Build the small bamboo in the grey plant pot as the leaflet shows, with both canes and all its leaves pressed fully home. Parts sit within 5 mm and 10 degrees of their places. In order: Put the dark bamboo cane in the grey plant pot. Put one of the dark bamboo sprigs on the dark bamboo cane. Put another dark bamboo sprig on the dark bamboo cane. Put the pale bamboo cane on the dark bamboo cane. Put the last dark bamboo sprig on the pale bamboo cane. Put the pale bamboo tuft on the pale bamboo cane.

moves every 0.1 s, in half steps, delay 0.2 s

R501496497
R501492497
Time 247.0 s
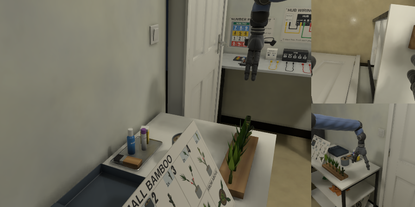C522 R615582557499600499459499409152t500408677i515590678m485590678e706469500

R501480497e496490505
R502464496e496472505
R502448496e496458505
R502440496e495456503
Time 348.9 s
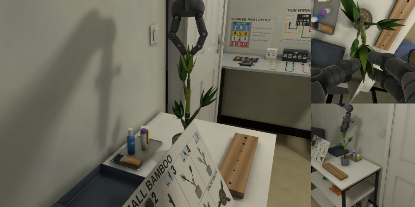C522 R528539474502596473599494485011t500484676i515516678m485519677e620419423

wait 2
R504496495501502502500
R506496491507502503500
R506498491507502503500
R504500495503502501500
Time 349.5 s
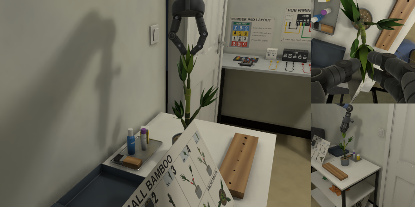C522 R528539473501597475599495484011t500484676i515516678m485519677e622418423

R501504502
R499508503m500483494
R501512502
R503512501
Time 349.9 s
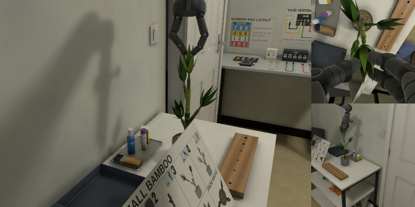C522 R528539473500597476598496483011t500485676i515516678m485519677e622418423

R504514499
R503512498
R503512498
R503514498
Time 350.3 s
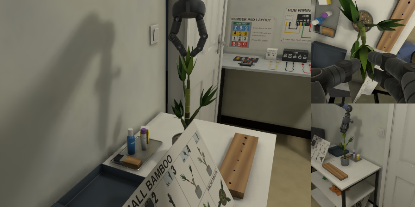C522 R528540474500597476598496483011t500485676i515516678m485519677e622419424

R503514498
hold
hold
R505510497
R505504497
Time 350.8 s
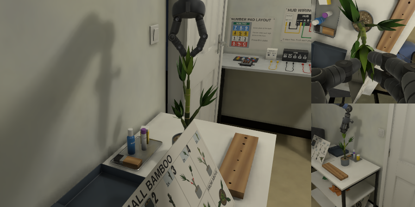C522 R528540474500597476598496483010t500485676i515516678m485519677e621419424

R505500497
R505496497
hold
R504496495
hold
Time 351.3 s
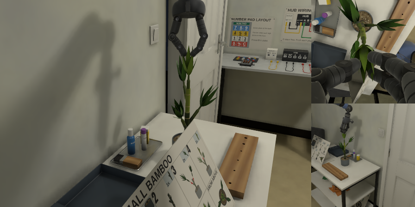C522 R528540474500597476598495483011t500485676i515516678m485519677e622419424

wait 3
Rt500510496i500491497m500492498
Rt500499500i500499500m500499500
Rt500499500i500501500m500501500
Rt500498500i500503500m500503500
Rt500497500i500504500m500504500
Rt500491500i500509500m500508500
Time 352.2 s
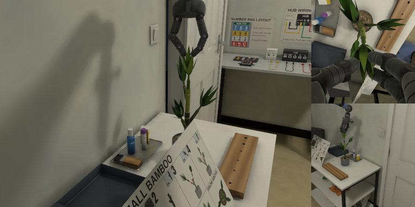C522 R528540474500597476598496483014t500482676i515518678m485521678e622419424

Rt500482500i500517500m500516500
Rt500485500i500514500m500512500
Ri500509500m500506500
hold
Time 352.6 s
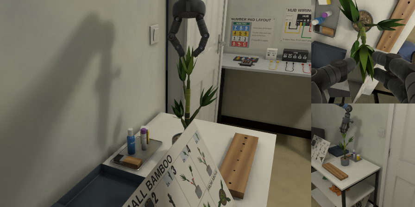C522 R528540474500597476598496483038t500470677i515529678m485532678e622419424

hold
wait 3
R503480501
R502462506t500496500i500504500m500504500
R501446509t500487500i500512500m500512500
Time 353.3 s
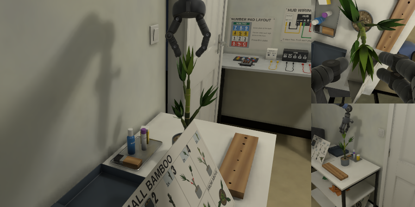C522 R528540474500597476598496483048t500464677i515535678m485535678e622418423

R504440509t500480500i500520500m500520500
R503426515t500483500m500517500
R502412518
R501404516
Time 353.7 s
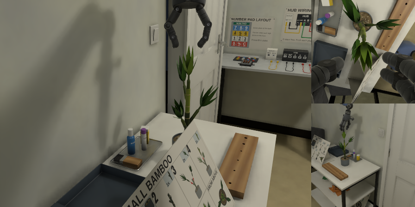C522 R528529476500597476598496483077t500449677i515549679m485548678e621414418

R502404513
R502412513
R502424511
R503440508
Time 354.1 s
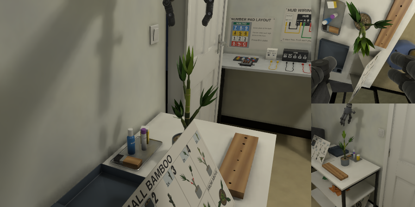C522 R528510480500597476598496483089t500443677i515555678m485555678e617409410

R503454505
R504472502
hold
hold
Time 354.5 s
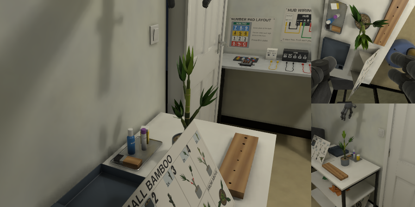C522 R528499483500597476598496483089t500443677i515555678m485555678e615407407

hold
hold
hold
hold
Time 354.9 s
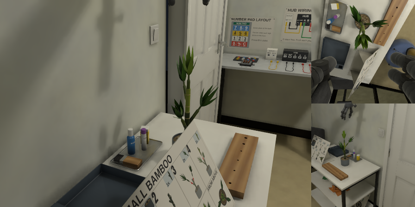C522 R528499483500597476598496483089t500443677i515555678m485555678e614407407

hold
hold
hold
hold
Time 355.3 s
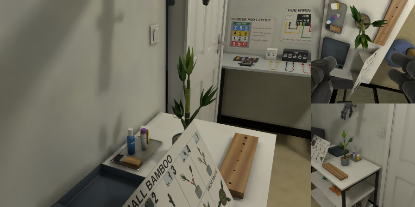C522 R528499483500597476598496483089t500443677i515555678m485555678e614407407

done
